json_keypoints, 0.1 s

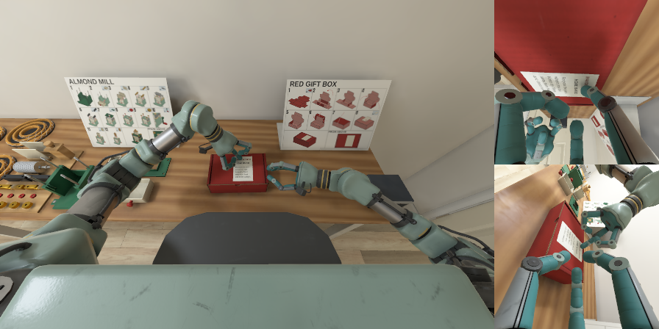R 408 -89 124, 35 89 -28, 83 -15 53, 24, tips 0 -20 147, 17 10 147, -17 10 147. L 482 24 101, 1 -50 -87, 85 46 -25, 21, tips 0 16 153, 17 -10 108, -17 -9 108. Base. Head 0 55. Camera 98 -2 616, 57 0 -82, 0 -100 0
{"right": {"points": [366.8, -196.8, 157.7, 390.2, -86.1, 112.1, 426.6, -92.8, 135.3], "thumb": [0.0, -20.0, 147.0], "index": [16.8, 10.0, 146.7], "middle": [-17.2, 10.2, 146.7]}, "left": {"points": [480.6, 83.4, 204.8, 499.4, 33.4, 95.5, 464.9, 14.6, 105.6], "thumb": [0.0, 16.4, 153.1], "index": [16.7, -10.0, 108.1], "middle": [-16.6, -9.4, 108.1]}, "base": [0.0, 0.0, 0.000], "head": [-0.002, 0.961]}

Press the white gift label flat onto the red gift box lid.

{"right": {"points": [376.0, -251.8, 183.1, 399.0, -141.0, 137.4, 435.9, -147.8, 161.0], "thumb": [0.0, -20.2, 146.6], "index": [17.0, 10.0, 146.7], "middle": [-16.8, 10.7, 146.8]}, "left": {"points": [458.0, 80.6, 196.4, 474.2, 29.2, 87.8, 445.1, 13.4, 96.3], "thumb": [0.0, 4.7, 149.0], "index": [16.2, -9.6, 108.8], "middle": [-16.4, -9.0, 108.3]}}
